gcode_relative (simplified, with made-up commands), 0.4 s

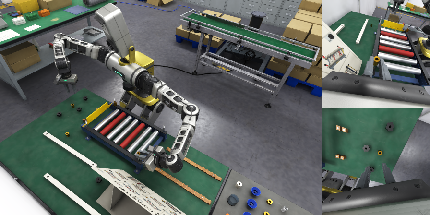R 346 -203 133, -1 0 -100, 64 -77 -1, 34. L 363 459 151, 14 -86 -50, -99 -16 -1, 16. Base. Camera 698 854 997, -54 -45 -71, -68 73 5

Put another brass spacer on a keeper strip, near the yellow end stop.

T1 G91 G1 X4.6 Y-11.0 Z-46.7 A0.0 B-0.4 C-5.6 S33.8
T2 G91 G1 X0.0 Y0.0 Z0.0 A0.0 B0.0 C0.0 S0.0
